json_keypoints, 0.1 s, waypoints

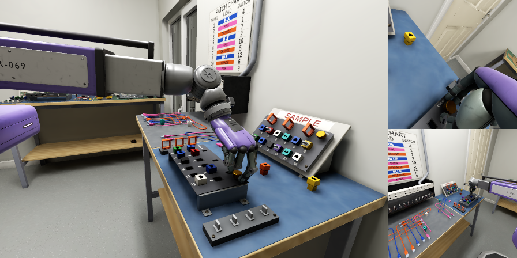R 684 -134 61, -1 1 -100, 44 -90 -1, 23, tips 16 28 121, 24 67 123, 7 66 123, -8 29 65, -17 31 56. Base. Camera 488 -483 285, 23 93 -29, 97 -24 2
{"arm": {"points": [685.4, -135.2, 180.6, 674.5, -115.1, 60.9, 693.4, -153.6, 60.4], "thumb": [16.1, 28.5, 121.3], "index": [23.8, 66.6, 122.7], "middle": [6.9, 66.2, 122.6], "ring": [-8.1, 28.7, 64.6], "little": [-16.9, 31.0, 55.6]}, "base": [0.0, 0.0, 0.000]}

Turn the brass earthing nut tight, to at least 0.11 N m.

{"arm": {"points": [683.0, -135.6, 181.8, 663.3, -125.5, 61.8, 703.1, -144.9, 61.8], "thumb": [15.1, 28.5, 121.3], "index": [23.8, 67.2, 122.7], "middle": [7.0, 66.7, 122.4], "ring": [-8.1, 29.7, 73.6], "little": [-17.1, 31.0, 63.4]}, "base": [-0.1, 0.7, 0.000]}
